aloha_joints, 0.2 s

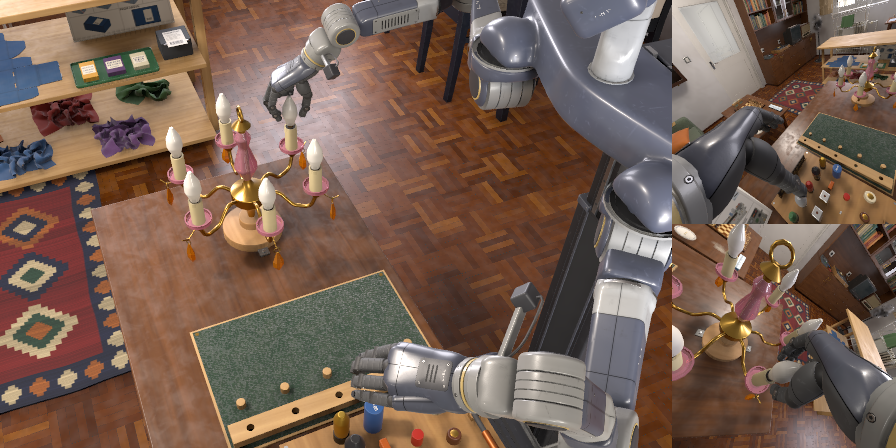R joints 101 97 -95 100 83 -48 16, 415 -506 246, -2 -5 -100, 97 -22 -1, 38, tips 15 20 124, 24 73 125, 7 73 126, -10 41 62, -22 40 57. L joints 50 72 -19 78 85 -111 -6, 486 309 432, -7 -41 -91, -85 50 -16, 96, tips 15 12 123, 21 -106 124, 4 -106 125, -13 -107 122, -28 -104 102. Torso joints 640. Base. Camera 733 751 1217, -22 -66 -72, -95 32 0
[0.876, 1.254, -0.335, 1.369, 1.480, -1.940, -0.104, 1.00, 0.015, 0.012, 0.123, 0.021, -0.106, 0.124, 0.004, -0.106, 0.125, -0.013, -0.107, 0.122, -0.028, -0.104, 0.102, 1.760, 1.687, -1.665, 1.748, 1.454, -0.844, 0.278, 0.39, 0.015, 0.020, 0.124, 0.024, 0.073, 0.125, 0.007, 0.073, 0.126, -0.010, 0.041, 0.062, -0.022, 0.040, 0.057, 0.640, 0.000, 0.000, 0.000]

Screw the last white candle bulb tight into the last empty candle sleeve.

[0.876, 1.255, -0.335, 1.368, 1.480, -1.940, -0.104, 1.00, 0.015, 0.012, 0.123, 0.021, -0.106, 0.124, 0.004, -0.106, 0.125, -0.013, -0.107, 0.122, -0.028, -0.104, 0.102, 1.756, 1.577, -1.567, 1.622, 1.691, -0.950, -0.275, 0.40, 0.015, 0.021, 0.124, 0.023, 0.073, 0.125, 0.007, 0.073, 0.126, -0.010, 0.041, 0.063, -0.022, 0.040, 0.058, 0.640, 0.000, 0.000, 0.000]
